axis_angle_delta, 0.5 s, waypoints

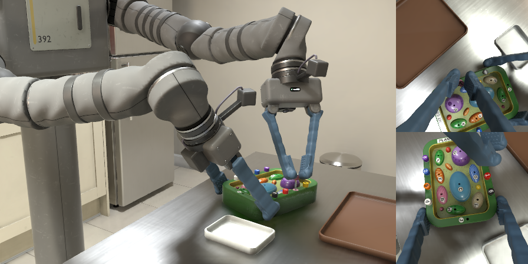R 710 -57 24, 15 56 -82, 96 -26 0, 111. L 779 1 69, 30 -30 -91, -70 -71 0, 8. Camera 1066 -623 315, -61 75 -26, 77 63 0

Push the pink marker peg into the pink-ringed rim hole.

right position: 0.0 0.0 -0.2; rotation: -0.88 -0.36 -0.32 0.3; gripper: 10.3
left position: 0.0 0.0 -1.0; gripper: 0.6
